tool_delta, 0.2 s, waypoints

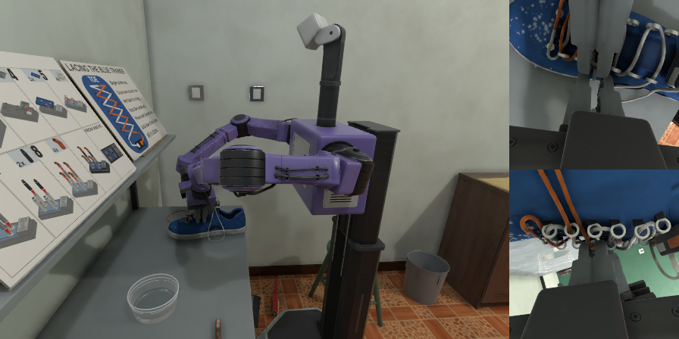R -201 466 912, 34 63 -70, 94 -17 31, 4. L -186 482 880, -11 94 33, 95 0 32, 12. Base. Camera 567, 1 31 95, 100 -2 0

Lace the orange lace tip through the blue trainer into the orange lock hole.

R500500500500500500496 L500500500500500500488 B500500500
